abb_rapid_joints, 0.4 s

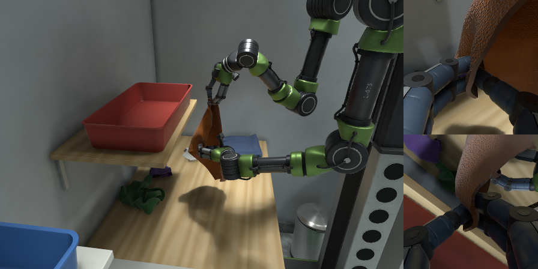R joints -31 4 130 -47 -96 -124, 495 -89 464, 35 2 -94, -71 66 -25, 0, tips 0 -5 145, 12 3 146, -12 2 147. L joints -13 -5 81 85 -65 -9, 526 -44 272, 77 -62 -17, -63 -77 -9, 0, tips 0 7 146, 12 -4 148, -12 -3 146. Torso joints 835. Base. Camera 390 936 806, 13 -89 -43, -99 -14 0
T_ROB_R: MoveAbsJ [-31.4,3.7,130.4,-46.8,-95.7,-123.9], vmax, fine, tool0;
T_ROB_R: g_MoveTo 0.0;
T_ROB_R: Set_thumb [0.0,-4.6,144.6];
T_ROB_R: Set_index [11.5,2.6,146.5];
T_ROB_R: Set_middle [-11.5,2.3,146.5];
T_ROB_L: MoveAbsJ [-13.0,-5.2,80.5,84.8,-64.6,-8.8], vmax, fine, tool0;
T_ROB_L: g_MoveTo 0.0;
T_ROB_L: Set_thumb [0.0,7.3,145.5];
T_ROB_L: Set_index [11.5,-3.7,147.5];
T_ROB_L: Set_middle [-11.5,-3.4,146.2];
Set_torso [834.6];
Set_base [0.0,0.0,0.0];

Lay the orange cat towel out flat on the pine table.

T_ROB_R: MoveAbsJ [-34.0,-1.0,130.7,-55.5,-93.3,-107.3], vmax, fine, tool0;
T_ROB_R: Set_thumb [0.0,26.9,122.7];
T_ROB_R: Set_index [11.5,-21.9,130.8];
T_ROB_R: Set_middle [-11.5,-23.2,130.4];
T_ROB_L: MoveAbsJ [-9.7,-9.7,87.8,81.0,-63.5,-6.4], vmax, fine, tool0;
T_ROB_L: Set_thumb [0.0,-25.7,123.3];
T_ROB_L: Set_index [11.5,24.3,130.9];
T_ROB_L: Set_middle [-11.5,20.5,131.9];
Set_base [-0.2,0.0,0.0];
